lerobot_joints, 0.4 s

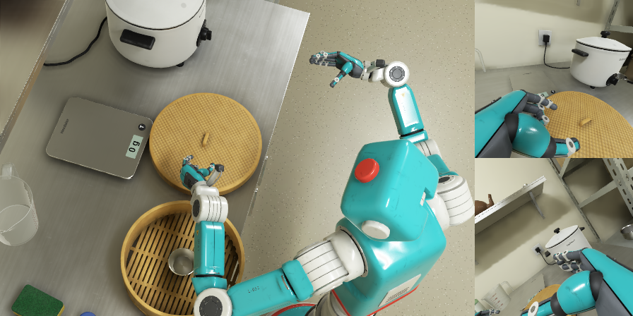R joints 38 22 2 80 -83 64 -152, 434 -115 241, -4 100 2, 100 4 3, 63, tips 10 -8 81, 14 69 82, 3 70 83, -8 70 80, -19 69 68. L joints 10 59 -11 116 40 -44 97, 394 209 150, 48 -69 -55, -78 -62 9, 27, tips 10 -6 83, 10 -56 83, 4 -29 49, -7 -26 43, -14 -26 39. Torso joints 467. Camera -238 593 1724, 35 -26 -90, -48 -88 7
{"right_j1.pos": 37.6, "right_j2.pos": 21.5, "right_j3.pos": 2.1, "right_j4.pos": 79.6, "right_j5.pos": -83.5, "right_j6.pos": 64.1, "right_j7.pos": -152.4, "right_grip.pos": 100, "right_thumb_x.pos": 9.8, "right_thumb_y.pos": -7.6, "right_thumb_z.pos": 81.3, "right_index_x.pos": 13.9, "right_index_y.pos": 69.4, "right_index_z.pos": 82.1, "right_middle_x.pos": 2.6, "right_middle_y.pos": 69.8, "right_middle_z.pos": 82.7, "right_ring_x.pos": -8.3, "right_ring_y.pos": 70.1, "right_ring_z.pos": 80.3, "right_little_x.pos": -18.6, "right_little_y.pos": 68.6, "right_little_z.pos": 67.6, "left_j1.pos": 10.0, "left_j2.pos": 59.0, "left_j3.pos": -11.0, "left_j4.pos": 116.2, "left_j5.pos": 39.9, "left_j6.pos": -43.7, "left_j7.pos": 96.9, "left_grip.pos": 42, "left_thumb_x.pos": 9.7, "left_thumb_y.pos": -5.6, "left_thumb_z.pos": 82.5, "left_index_x.pos": 10.0, "left_index_y.pos": -56.1, "left_index_z.pos": 83.0, "left_middle_x.pos": 4.0, "left_middle_y.pos": -28.8, "left_middle_z.pos": 48.9, "left_ring_x.pos": -6.7, "left_ring_y.pos": -26.4, "left_ring_z.pos": 43.2, "left_little_x.pos": -14.4, "left_little_y.pos": -26.0, "left_little_z.pos": 39.0, "t1.pos": 467.0}

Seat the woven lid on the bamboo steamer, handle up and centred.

{"right_j1.pos": 37.5, "right_j2.pos": 21.6, "right_j3.pos": 2.2, "right_j4.pos": 79.8, "right_j5.pos": -83.4, "right_j6.pos": 64.1, "right_j7.pos": -152.4, "right_grip.pos": 100, "right_thumb_x.pos": 9.8, "right_thumb_y.pos": -7.6, "right_thumb_z.pos": 81.3, "right_index_x.pos": 13.9, "right_index_y.pos": 69.4, "right_index_z.pos": 82.1, "right_middle_x.pos": 2.6, "right_middle_y.pos": 69.8, "right_middle_z.pos": 82.7, "right_ring_x.pos": -8.3, "right_ring_y.pos": 70.0, "right_ring_z.pos": 80.3, "right_little_x.pos": -18.6, "right_little_y.pos": 68.6, "right_little_z.pos": 67.6, "left_j1.pos": 32.1, "left_j2.pos": 42.2, "left_j3.pos": -29.9, "left_j4.pos": 100.5, "left_j5.pos": 25.0, "left_j6.pos": -57.3, "left_j7.pos": 87.8, "left_grip.pos": 35, "left_thumb_x.pos": 10.0, "left_thumb_y.pos": -6.2, "left_thumb_z.pos": 82.3, "left_index_x.pos": 10.2, "left_index_y.pos": -55.8, "left_index_z.pos": 82.8, "left_middle_x.pos": 4.0, "left_middle_y.pos": -28.8, "left_middle_z.pos": 49.7, "left_ring_x.pos": -6.6, "left_ring_y.pos": -26.4, "left_ring_z.pos": 44.0, "left_little_x.pos": -13.4, "left_little_y.pos": -26.0, "left_little_z.pos": 39.0, "t1.pos": 467.0}
